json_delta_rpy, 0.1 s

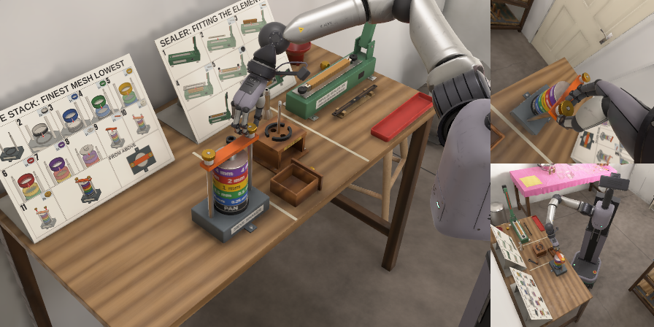R 477 -283 232, 0 -1 -100, 57 82 -1, 28, tips 13 19 104, 20 59 105, 5 59 105, -8 34 55. Base. Camera 395 790 1054, 6 -75 -65, -100 -9 1

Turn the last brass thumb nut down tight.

{"arm": {"grip": 0.31, "thumb": {"thumb_x": 0.2, "thumb_y": -2.4, "thumb_z": 0.0}, "index": {"index_x": 0.0, "index_y": -1.5, "index_z": 0.0}, "middle": {"middle_x": 0.0, "middle_y": -1.5, "middle_z": 0.0}}}
